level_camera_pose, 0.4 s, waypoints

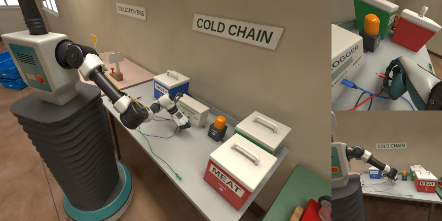R 153 718 797, 25 95 21, 66 0 -75, 2, tips 18 34 107, 20 55 109, 6 46 63, -10 43 56, -22 42 51. Base. Camera 771, 2 60 80, 100 -4 0
R538679449525595521566500425002t500500500i500500500m500500500r500500500l500500500 B500500500

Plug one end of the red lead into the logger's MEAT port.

R542682450527594521563499423000t500507495i500489493m500500499
